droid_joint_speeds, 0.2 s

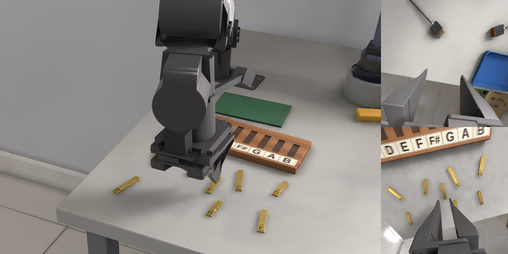R joints 19 35 79 64 86 19, 416 -147 30, 0 8 -100, -1 100 8, 22. L joints 0 27 75 80 89 5, 398 295 106, -4 -1 -100, -9 100 -1, 75. Camera 983 98 481, -77 -37 -52, -45 89 3

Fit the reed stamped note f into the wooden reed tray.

[0.00, 0.06, 0.10, -0.15, 0.00, 0.00, 0.70, 0.00, 0.00, 0.00, 0.00, 0.00, 0.00, 0.00]
